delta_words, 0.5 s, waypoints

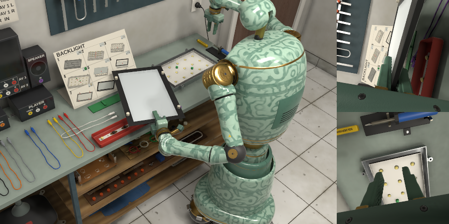R 323 1113 1959, 0 100 0, 67 0 -74, 34. L 10 1203 1308, -30 -1 95, -2 100 0, 7. Base. Camera 1314, 4 67 74, 100 -6 0

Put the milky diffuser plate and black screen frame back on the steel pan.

R right 1 up 1 tipaway 0 L right 21 up 2 away 23 tipaway 1 cw 8 close 7 B500500500
